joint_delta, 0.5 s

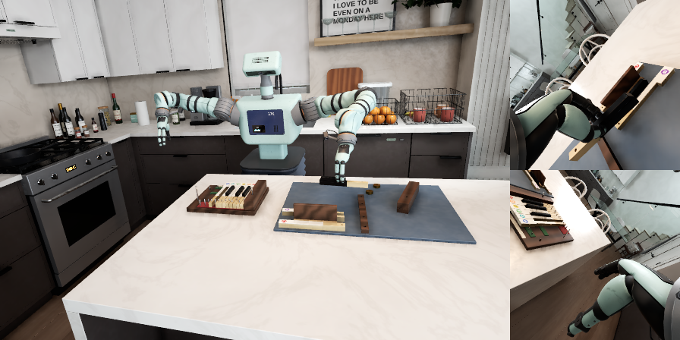R joints 135 119 -118 122 116 -70 33, 408 -390 1122, 0 0 -100, 97 25 0, 81, tips 13 -10 103, 20 89 104, 5 90 105. L joints 93 80 -91 80 107 -53 35, 613 398 1046, 0 0 -100, -100 5 0, 6, tips 12 -29 104, 20 -48 105, 5 -48 105. Torso joints 261. Base. Camera 1664 453 1450, -90 -30 -33, -29 95 -8

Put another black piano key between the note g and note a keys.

R498499497500497505498500t500500499i500500500m500500500 L494441546560552506377494t501490497i499505498m500504498 T502 B500500500
